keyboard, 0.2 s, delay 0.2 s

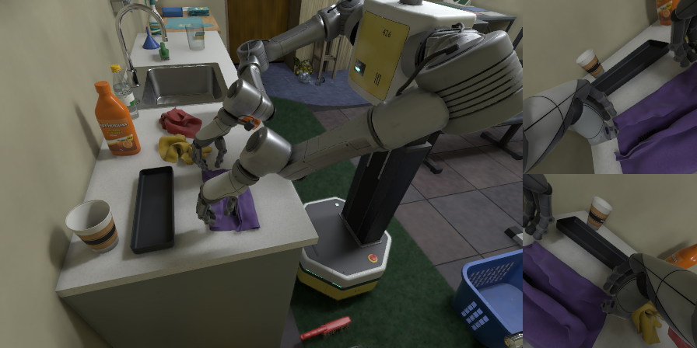R -140 534 645, 0 100 -3, -95 -1 -31, 20, tips 16 33 134, 25 69 136, 7 69 135, -12 69 131. L -93 534 454, -2 100 3, 98 1 20, 20, tips 16 -32 134, 25 -69 135, 7 -68 136, -11 -69 131. Base. Camera 1505, 2 66 75, 100 -3 0

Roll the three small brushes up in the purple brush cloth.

R> a6 f2 L> a6 f2
